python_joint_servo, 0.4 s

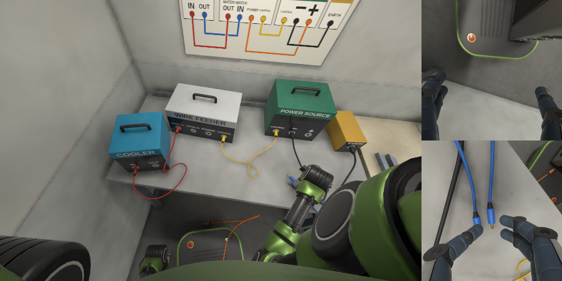R joints 44 -19 123 -4 -63 -167, 320 -450 927, 7 4 -100, -57 82 -1, 24, tips 0 -21 145, 12 20 147, -12 20 147. L joints -11 -35 80 7 -85 8, 36 215 653, -1 0 -100, -100 0 1, 126, tips 0 75 145, 12 -74 147, -12 -74 147. Torso joints 729. Base. Head -7 57. Camera 99 -8 1722, 54 -6 -84, -12 -99 0
right.servo_j([0.773, -0.326, 2.138, -0.070, -1.104, -2.911])
right.gripper.move(0.024)
right.move_thumb(0.000, -0.021, 0.145)
right.move_index(0.012, 0.020, 0.147)
right.move_middle(-0.012, 0.020, 0.147)
left.servo_j([-0.193, -0.615, 1.402, 0.124, -1.491, 0.135])
left.gripper.move(0.126)
left.move_thumb(0.000, 0.075, 0.145)
left.move_index(0.012, -0.074, 0.147)
left.move_middle(-0.012, -0.074, 0.147)
torso.move(0.729)
base.move(0.000, 0.000, 0.000)
head.move(-0.119, 1.001)

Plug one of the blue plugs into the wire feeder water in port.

right.servo_j([0.764, -0.327, 2.119, -0.088, -1.086, -2.902])
right.gripper.move(0.025)
right.move_thumb(0.000, -0.022, 0.146)
